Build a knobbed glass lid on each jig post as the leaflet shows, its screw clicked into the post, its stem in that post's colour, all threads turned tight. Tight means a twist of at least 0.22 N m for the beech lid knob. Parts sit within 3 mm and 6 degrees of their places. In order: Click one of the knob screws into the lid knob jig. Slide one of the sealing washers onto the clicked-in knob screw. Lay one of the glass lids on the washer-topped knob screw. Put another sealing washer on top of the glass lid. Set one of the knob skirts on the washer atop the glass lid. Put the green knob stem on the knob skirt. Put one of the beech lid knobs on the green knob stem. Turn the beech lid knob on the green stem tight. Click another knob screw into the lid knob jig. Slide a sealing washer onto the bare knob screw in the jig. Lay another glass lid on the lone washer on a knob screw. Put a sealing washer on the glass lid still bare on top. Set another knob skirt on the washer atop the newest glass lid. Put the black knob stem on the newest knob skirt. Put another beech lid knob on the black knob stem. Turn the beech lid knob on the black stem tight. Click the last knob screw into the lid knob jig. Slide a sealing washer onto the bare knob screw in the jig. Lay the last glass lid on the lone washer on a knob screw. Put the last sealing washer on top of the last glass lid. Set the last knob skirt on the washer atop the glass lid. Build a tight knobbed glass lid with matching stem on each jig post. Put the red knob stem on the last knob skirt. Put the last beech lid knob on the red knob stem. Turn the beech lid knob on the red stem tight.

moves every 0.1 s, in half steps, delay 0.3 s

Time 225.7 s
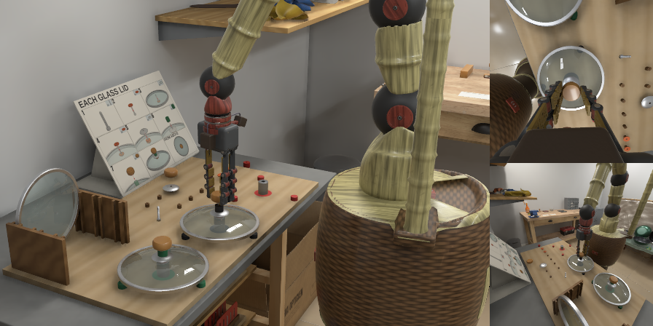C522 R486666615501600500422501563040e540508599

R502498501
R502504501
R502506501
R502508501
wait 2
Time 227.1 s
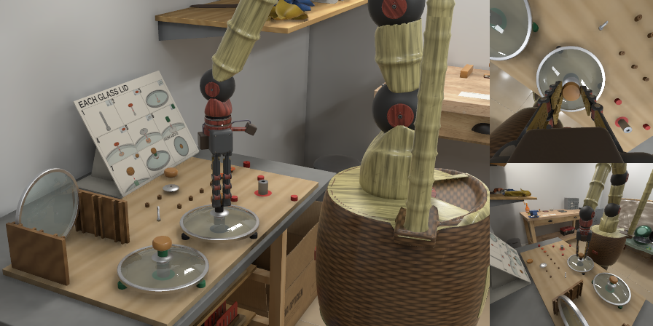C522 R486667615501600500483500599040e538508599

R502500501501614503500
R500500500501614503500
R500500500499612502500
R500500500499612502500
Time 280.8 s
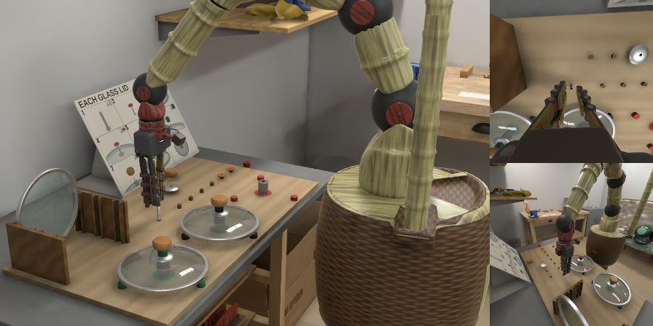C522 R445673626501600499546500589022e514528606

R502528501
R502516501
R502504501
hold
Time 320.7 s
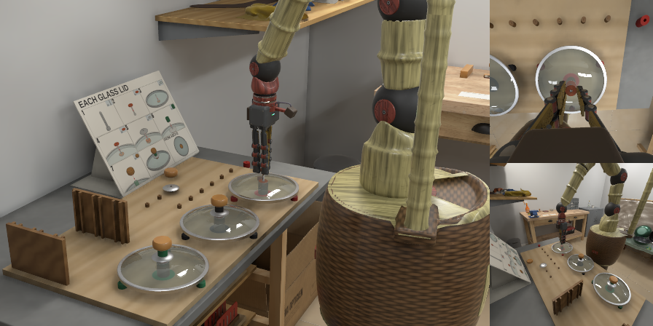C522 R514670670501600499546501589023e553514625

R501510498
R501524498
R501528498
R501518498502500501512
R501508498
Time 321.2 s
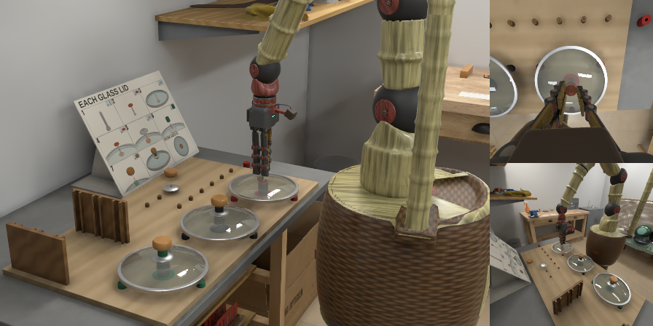C522 R514672670501600499546501589023e552516627

hold
hold
hold
hold
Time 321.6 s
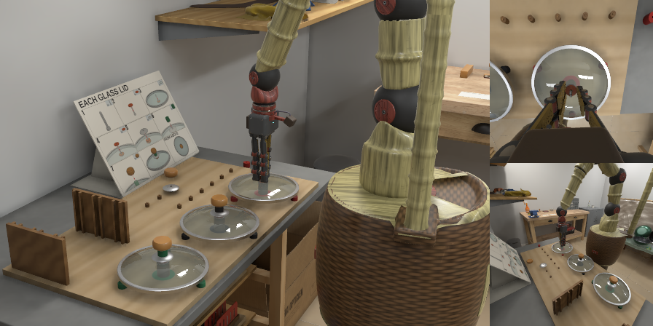C522 R514675670501600499546500589025e551517628

hold
hold
R501484498
R494470498500500500523
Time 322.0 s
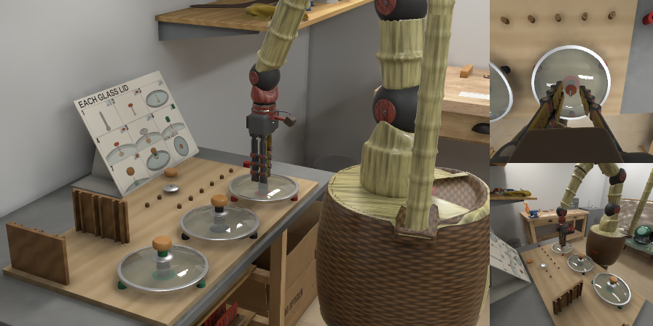C522 R514675670501600499546500589035e551517628

R471464498
R447466499
R421476500
R406486501
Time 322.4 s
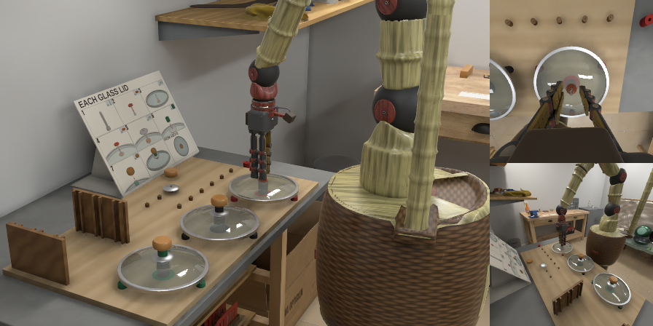C522 R513672670501600499546500589035e551516627

R397494500
R397498500
R397504500
R397506500
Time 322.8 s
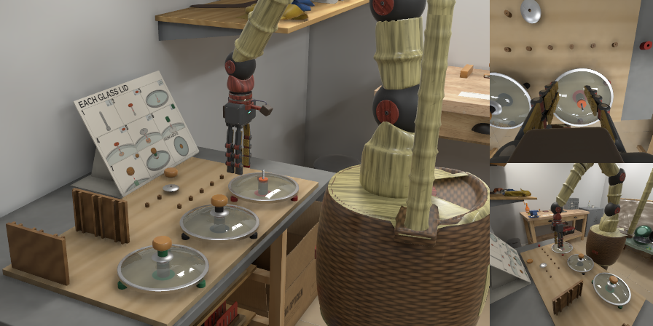C522 R496668671501600499546500589058e545517625

R397512500
R399514501
R408518500
R416520501
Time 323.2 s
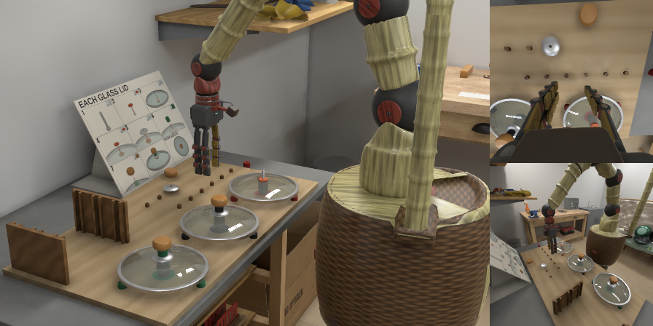C522 R474670671502600499546500589058e533523627

R436524500
R451524501
R474522501
R489516500
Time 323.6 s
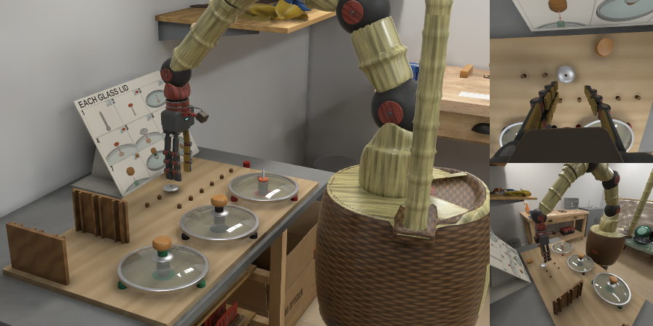C522 R453675672502600499546500589058e518535630

R501508498
hold
hold
hold
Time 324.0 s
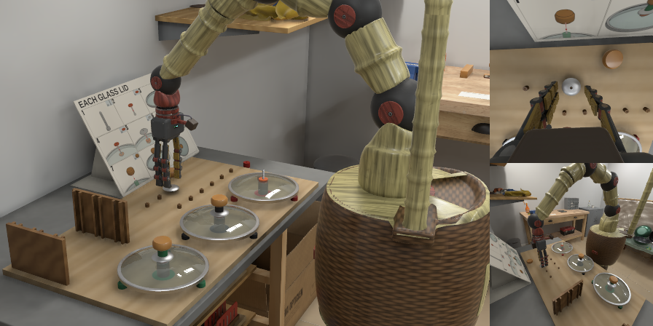C522 R449679672501600499546500589058e515539630

R500510500
R500522500
R503526499
R503516499
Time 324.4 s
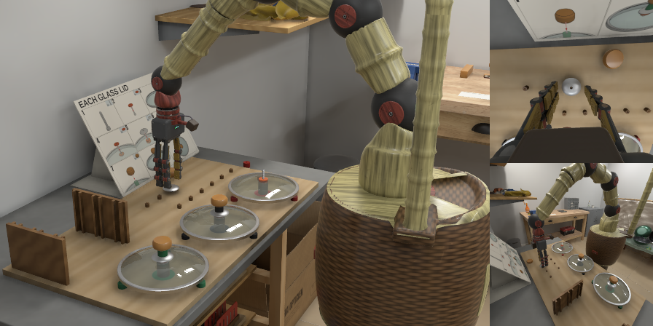C522 R449679672501600499546500589058e515539630

R503508497
hold
hold
R503496499500500500482
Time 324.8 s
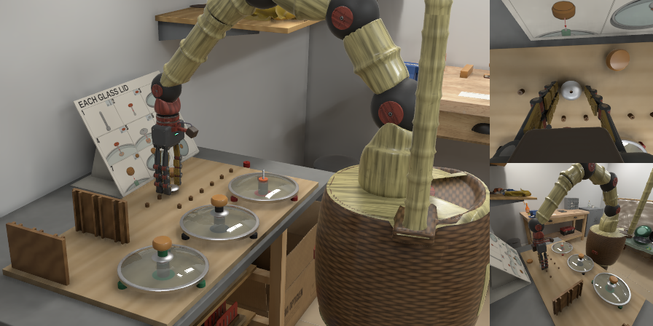C522 R449685672501600499546500589058e513542632

hold
hold
hold
hold
hold
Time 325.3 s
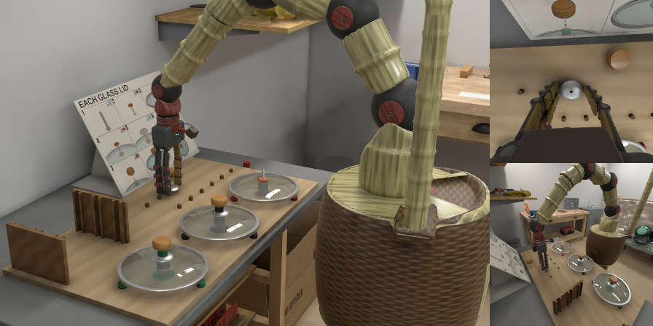C522 R449685672501600499546500589056e513542632

hold
R501496498500500500495
hold
hold
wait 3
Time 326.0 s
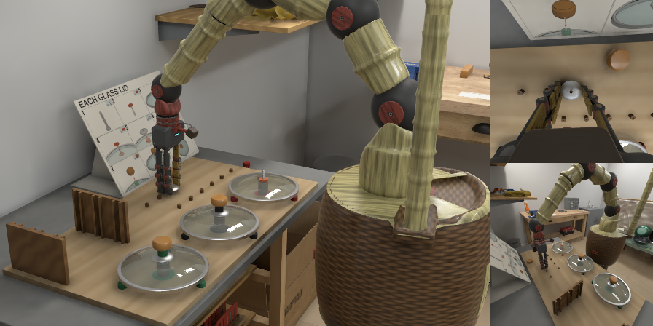C522 R449685672501600499546500589045e513542632

hold
R504480500
R511464498
R535448498
R561446497
R584446497
R595450497
R601458497
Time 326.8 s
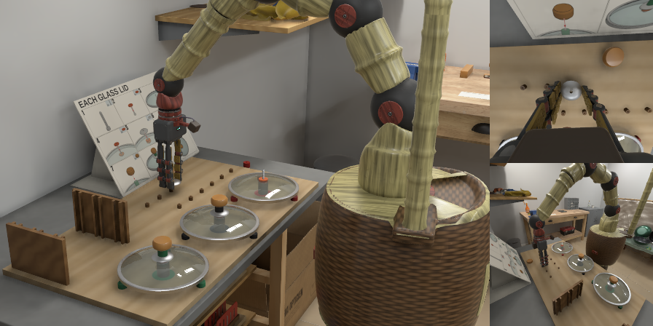C522 R454678672500600500546500589045e520534630

R604464496
R606468497
R606470497
R608476495
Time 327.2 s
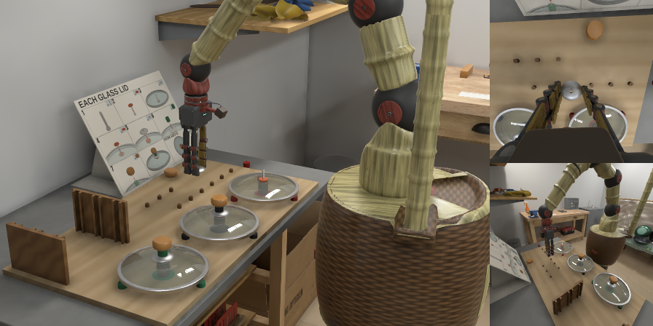C522 R473668671500600499546501589045e534522626

R608480497
R601488497
R589496497
R569510498
